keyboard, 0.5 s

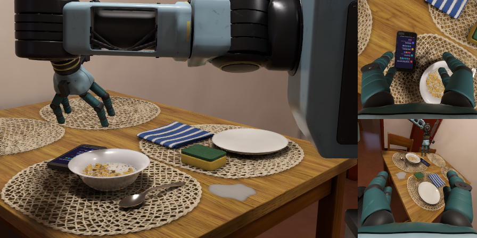R 399 132 1066, -95 31 -8, -20 -36 91, 112, tips 19 -66 131, 19 66 131, -19 66 131, -19 -66 131. L -217 309 1107, 15 90 41, 95 -2 -30, 96, tips 19 57 131, 19 -55 132, -19 -55 132, -19 55 132. Camera 441, 0 28 96, 100 0 0

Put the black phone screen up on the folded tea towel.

L> a17 f65 w43 i1 e3 z4
